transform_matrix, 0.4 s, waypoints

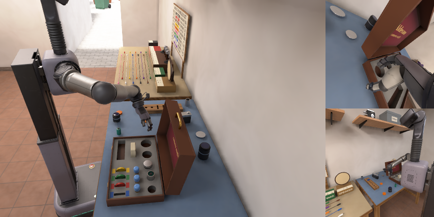R 414 -293 93, 4 0 -100, 22 -98 1, 55, tips 13 5 105, 20 73 106, 5 73 105, -9 34 55. Base. Camera 153 -1141 803, 32 77 -56, 93 -36 4
matrix: 0.976 0.216 0.036 0.414 0.216 -0.976 -0.003 -0.293 0.035 0.010 -0.999 0.093; gripper: 0.055; thumb: 0.013 0.005 0.105; index: 0.020 0.073 0.106; middle: 0.005 0.073 0.105; ring: -0.009 0.034 0.055
base: 0.000 0.000 0.000

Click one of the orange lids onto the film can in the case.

matrix: 1.000 0.017 0.002 0.466 0.017 -1.000 0.001 -0.138 0.002 -0.001 -1.000 0.060
base: 0.000 0.000 0.001
